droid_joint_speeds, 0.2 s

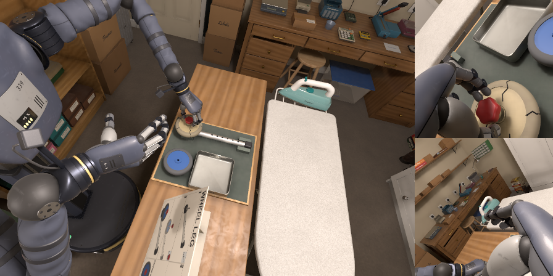R joints 40 27 -7 136 -113 76 -96, 440 -59 491, -2 96 -27, 100 4 7, 96, tips 15 -12 123, 21 106 124, 4 106 125, -13 107 122, -28 104 102. L joints 102 56 -135 104 64 -20 35, 537 251 112, 0 0 -100, -85 53 0, 41, tips 15 -18 124, 24 -75 125, 7 -75 126, -10 -40 66, -21 -39 60. Torso joints 797. Camera 576 -346 888, 5 55 -83, 99 8 11

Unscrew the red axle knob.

[-0.03, 0.00, 0.00, 0.00, -0.01, -0.01, -0.02, 0.00, 0.000, 0.000, 0.000, 0.000, 0.000, 0.000, 0.000, 0.000, 0.000, 0.000, 0.000, 0.000, 0.000, 0.000, 0.000, -0.28, 0.11, 0.36, 0.03, -0.20, -0.22, 0.12, 0.67, 0.000, 0.017, 0.000, 0.000, -0.026, 0.000, 0.004, -0.025, -0.001, 0.000, 0.000, 0.000, 0.000, 0.000, 0.000, 0.009]
